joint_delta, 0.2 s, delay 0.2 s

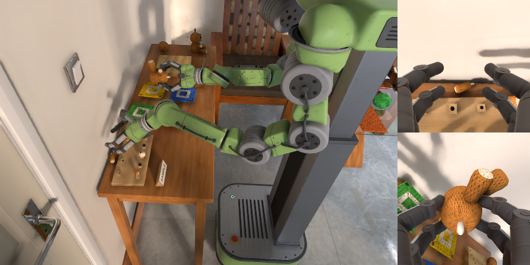R joints -21 -62 65 99 108 52 -105, 504 -195 1004, 94 -28 -22, 4 -53 85, 38, tips 20 -30 144, 18 25 145, -18 22 146, -18 -30 146. L joints -18 -17 53 67 146 61 -85, 651 77 896, 81 -1 -58, -1 -100 0, 53, tips 19 35 147, 18 -35 146, -18 -34 146, -18 34 146. Torso joints 695. Base. Camera 319 784 1643, 2 -72 -70, -100 -5 2

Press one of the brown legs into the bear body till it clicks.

R500497505509507507486485t498546475i500445457m500447455r500561457 L499498504509498514492501t500500500i500500500m500500500r500500500 T465 B500500500
